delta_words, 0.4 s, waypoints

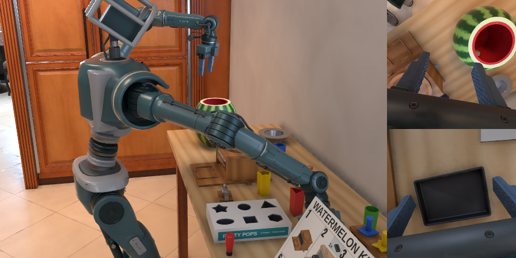R 360 719 991, 14 93 -34, -94 1 -34, 110. L 49 362 1825, -11 99 11, 55 -3 83, 60. Base. Camera 750, 0 33 95, 100 1 0

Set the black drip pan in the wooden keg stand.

R down 14 tipaway 0 L right 0 B500500500
